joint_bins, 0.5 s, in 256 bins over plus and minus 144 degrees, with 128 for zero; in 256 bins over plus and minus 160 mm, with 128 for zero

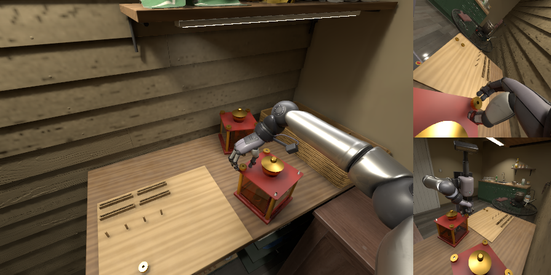R joints 105 42 76 69 -44 -78 -71, 549 -131 159, -1 -1 -100, -5 100 -1, 31, tips 12 17 105, 19 61 106, 5 61 105, -8 34 56. Torso joints 737. Base. Camera 138 -4 593, 79 -2 -61, -2 -100 0

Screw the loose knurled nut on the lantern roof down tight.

127 121 127 117 129 116 112 50 128 133 128 128 120 128 128 122 128 128 128 128 128 128 128 128
